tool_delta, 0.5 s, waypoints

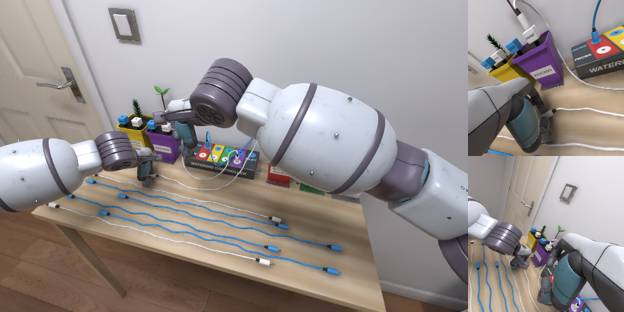R -128 344 444, -20 97 10, -43 -18 89, 13, tips 24 35 134, 26 82 136, 9 54 93. L -293 577 548, 0 100 0, 20 0 -98, 0, tips 24 -44 132, 27 -71 134, 9 -53 89. Base. Camera 578, 1 65 76, 100 -2 0

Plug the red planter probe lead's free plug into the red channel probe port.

R527529513504527490501t500500500i501501500m500500499 L507522443478520501500t502484493i503515493m500500493 B500500500
